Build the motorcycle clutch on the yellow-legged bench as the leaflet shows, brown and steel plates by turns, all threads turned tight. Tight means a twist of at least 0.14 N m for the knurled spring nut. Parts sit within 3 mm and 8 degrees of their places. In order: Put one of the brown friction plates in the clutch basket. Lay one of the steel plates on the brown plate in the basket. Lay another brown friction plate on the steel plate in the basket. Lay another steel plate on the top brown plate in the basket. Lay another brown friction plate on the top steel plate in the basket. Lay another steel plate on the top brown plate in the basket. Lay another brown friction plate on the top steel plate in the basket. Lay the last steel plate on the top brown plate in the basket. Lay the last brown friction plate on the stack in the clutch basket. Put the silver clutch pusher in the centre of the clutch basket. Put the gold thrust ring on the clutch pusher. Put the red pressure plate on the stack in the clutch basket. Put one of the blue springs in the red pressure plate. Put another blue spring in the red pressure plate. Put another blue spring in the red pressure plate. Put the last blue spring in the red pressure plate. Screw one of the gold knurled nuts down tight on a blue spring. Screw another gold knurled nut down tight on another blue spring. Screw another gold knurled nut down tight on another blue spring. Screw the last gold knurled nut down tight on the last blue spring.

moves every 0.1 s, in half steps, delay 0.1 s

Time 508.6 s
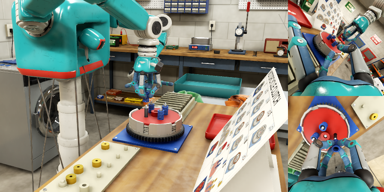C516 R504559469500600500407500537017t500485622i514500622m500515622r485500623e454474426 L508565517527500404500400500012t500513623i596500609m500487623r407500611e523509604

hold
R500502500
R500506500
R500508502t500509496i485500492r516500491
R500508502
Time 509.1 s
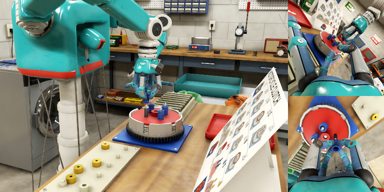C516 R504561469500600500407500537017t500485622i514500622m500515622r485500623e455475426 L508565517527500404500400500012t500513623i596500609m500487623r407500611e523509604

R500510500
R498510500
R498508500
R498508500
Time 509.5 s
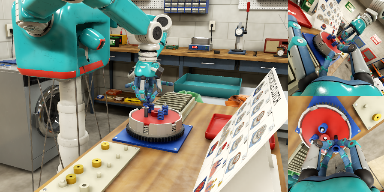C516 R504563469500600500407500537017t500485622i514500622m500515622r485500623e455476426 L508565517527500404500400500012t500513623i596500609m500487623r407500611e523509604

R498508500
R498508502
R498508502
R498508500
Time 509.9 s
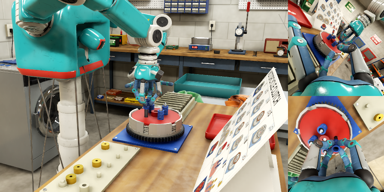C516 R504566469500600500407500537017t500485622i514500622m500515622r485500623e456478426 L508565517527500404500400500012t500513623i596500609m500487623r407500611e523509604

R498508500
R498508500
R498508500
R498508500
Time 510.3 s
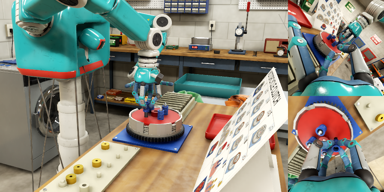C516 R504568469500600500407500537017t500485622i514500622m500515622r485500623e457479426 L508565517527500404500400500012t500513623i596500609m500487623r407500611e523509604

R498508500
R500508500
R500508500
R498508500
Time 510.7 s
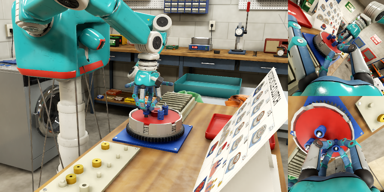C516 R504571469500600500407500537017t500485622i514500622m500515622r485500623e457480427 L508565517527500404500400500012t500513623i596500609m500487623r407500611e523509604

R498508500
R498510500
R498506500
hold
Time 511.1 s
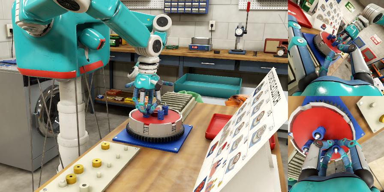C516 R504573469500600500407500537017t500485622i514500622m500515622r485500622e458482427 L508565517527500404500400500012t500513623i596500609m500487623r407500611e523509604

hold
R498500500500502500500t500505498i491500496m500492497r509500496
R498500500500506500500t500501500i499500500m500499500r501500500
Rt500499500i501500500m500501500r499500500
Rt500497500i503500500m500502500r498500500
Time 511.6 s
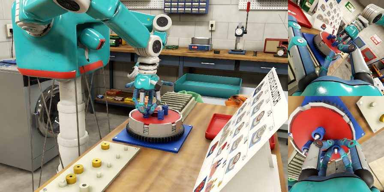C516 R504573469500600500408500539019t500484623i515500623m500516623r484500623e458482427 L508565517527500404500400500012t500513623i596500609m500487623r407500611e523509604

R498498502t500496499i503500499m500503499r497500499
R500492502t500494500i506500500m500506500r494500500
R498472500
R498450500t500496501i505500501m500504501r495500501
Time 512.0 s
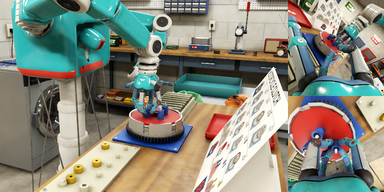C516 R504572469500600500408500539028t500479623i519500622m500520622r480500623e457481427 L508565517527500404500400500012t500513623i596500609m500487623r407500611e523509604

R494430496500496500500
R487424491500486500500e467454490
R470450474500456500500m500501500
R451482458500426500500i501500500
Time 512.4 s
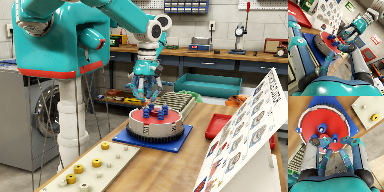C516 R502558467500600500405500531033t500477623i523500623m500523623r477500623e450473424 L508565517527500404500400500012t500513623i596500609m500487623r407500611e523509604

R444502448502414502500
R444510448500412502500
R444512450500410500500
R444512452500410500500e436506473
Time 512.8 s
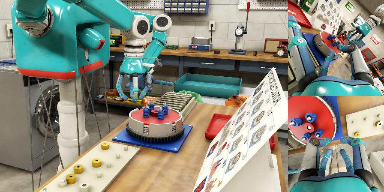C516 R489560454500600500409500459034t500477623i524500623m500524623r477500623e436475415 L508565517527500404500400500012t500513623i596500609m500487623r407500611e523509604

R446516452500410500500e438502479
R451520456502410500500
R457530463500410502500
R464540469500412502500
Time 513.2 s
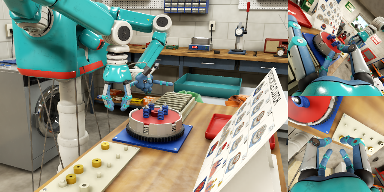C516 R480564445500600500447501415034t500477623i524500623m500524623r477500623e424477411 L508565517527500404500400500012t500513623i596500609m500487623r407500611e523509604

R470558472500426500500
R474570476500444500500
R483558485500468500500
R489538493e510512499
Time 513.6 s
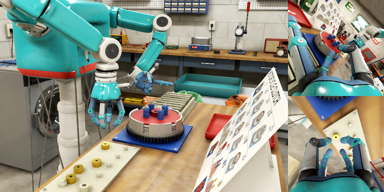C516 R474577440500600500495500400034t500477623i524500623m500524623r477500623e422483410 L508565517527500404500400500012t500513623i596500609m500487623r407500611e523509604

R496516498
R498504500
R498498500500500500500
hold
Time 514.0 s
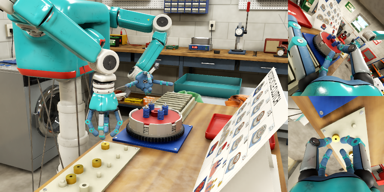C516 R473581439500600500496500400034t500477623i524500623m500524623r477500623e423483410 L508565517527500404500400500012t500513623i596500609m500487623r407500611e523509604

hold
hold
R502512500
R504526502
R502530502
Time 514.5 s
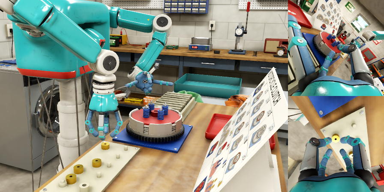C516 R473583439500600500497500400034t500477623i524500623m500524623r477500623e425485410 L508565517527500404500400500012t500513623i596500609m500487623r407500611e523509604

R500526500
R498522500
R498518500t500505500i496500500m500496500r505500500
R498510500i495500500
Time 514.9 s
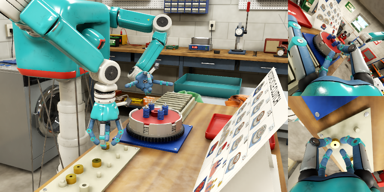C516 R474589439500600500496500400034t500477623i524500623m500524623r477500623e428488410 L508565517527500404500400500012t500513623i596500609m500487623r407500611e523509604

Rt500506500i495500500m500496500r506500500
Rt500505500i495500500m500495500r506500500
Ri495500500
Rt500501499i498500499r502500499
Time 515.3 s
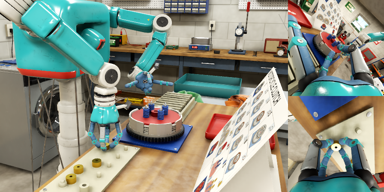C516 R473590439500600500496500400023t500483624i518500623m500519623r482500624e428488410 L508565517527500404500400500012t500513623i596500609m500487623r407500611e523509604

Rt500505497i493500496m500494497r507500496
Rt500509495i488500493m500488494r513500493
R500494500t500512494i484500492m500485492r517500491
R500474500
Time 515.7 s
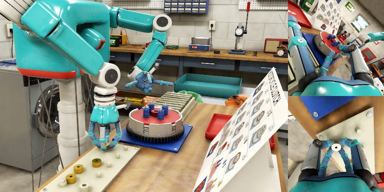C516 R473590439500600500496500400020t500484623i517500622m500517623r484500623e428488410 L508565517527500404500400500012t500513623i596500609m500487623r407500611e523509604

R498450502
R498422502500494500500
R500402502500482500500e462452503
R509406507500454500500
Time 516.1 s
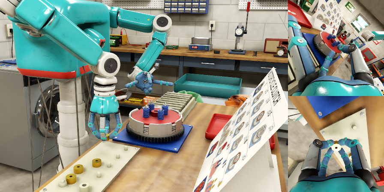C516 R474578439500600500500500400019t500485622i516500622m500517622r484500623e421480410 L508565517527500404500400500012t500513623i596500609m500487623r407500611e523509604

R521422514500428500500
R536442519500416502500
R546458527500414502500
R559472536502412502500e561492515
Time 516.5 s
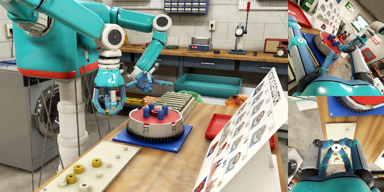C516 R480562443500600500551500414019t500485622i516500622m500517622r484500623e424476411 L508565517527500404500400500012t500513623i596500609m500487623r407500611e523509604

R567482541502412500500e574494523
R571490543500412500500
R573492543500412500500
R576492544500412500500
